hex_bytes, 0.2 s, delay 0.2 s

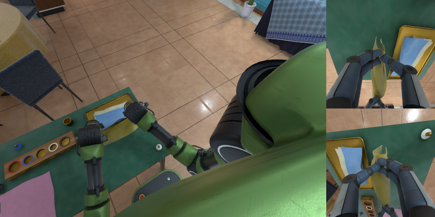R -155 741 359, -4 100 8, 53 9 -85, 0, tips 0 -10 142, 12 2 144, -12 0 145. L -317 741 256, -4 100 7, -53 -8 84, 0, tips 0 8 143, 12 -5 144, -12 -5 145. Base. Head -32 60. Camera 902, 0 87 50, 100 0 0

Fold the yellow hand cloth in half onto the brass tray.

7DE6658038488027FFFFF80080080080080080080080080081D9A28027B37FE800FFF800800800800800800800800800800800800800800
